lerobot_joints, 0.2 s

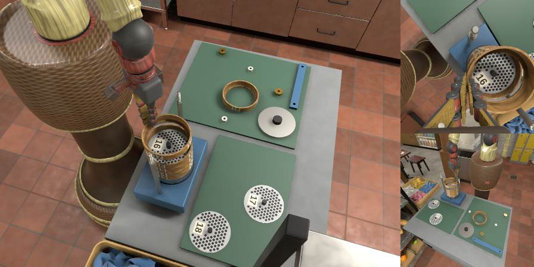R joints 55 5 35 116 1 24 -86, 266 -328 237, 0 0 -100, 52 -85 0, 2. Torso joints 427. Base. Camera 329 -854 959, 7 54 -84, 99 -14 0
{"j1.pos": 54.5, "j2.pos": 4.7, "j3.pos": 35.1, "j4.pos": 116.0, "j5.pos": 0.5, "j6.pos": 23.9, "j7.pos": -86.3, "grip.pos": 1, "t1.pos": 426.6, "forward.pos": 0.0, "left.pos": 0.0, "turn_left.pos": 0.0}

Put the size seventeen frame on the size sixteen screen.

{"j1.pos": 54.3, "j2.pos": 6.1, "j3.pos": 36.1, "j4.pos": 115.3, "j5.pos": 0.5, "j6.pos": 22.2, "j7.pos": -86.1, "grip.pos": 0, "t1.pos": 426.5, "forward.pos": 0.1, "left.pos": 0.1, "turn_left.pos": 0.0}
